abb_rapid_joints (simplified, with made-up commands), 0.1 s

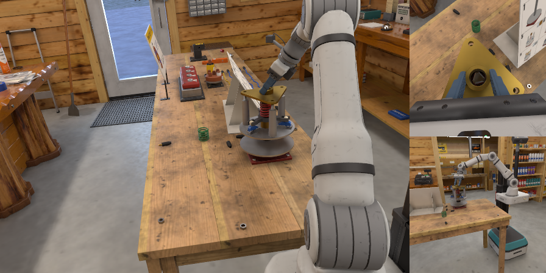R joints 108 36 77 38 58 95, -42 -675 259, 42 -39 -82, -67 -75 1, 44. Torso joints 473. Base. Camera 314 368 638, -11 -89 -45, -98 16 -9
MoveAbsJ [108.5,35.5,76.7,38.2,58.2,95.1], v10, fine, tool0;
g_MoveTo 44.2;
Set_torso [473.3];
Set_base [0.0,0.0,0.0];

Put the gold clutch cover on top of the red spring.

MoveAbsJ [108.5,35.6,77.5,38.6,57.5,94.4], v40, fine, tool0;
g_MoveTo 34.3;
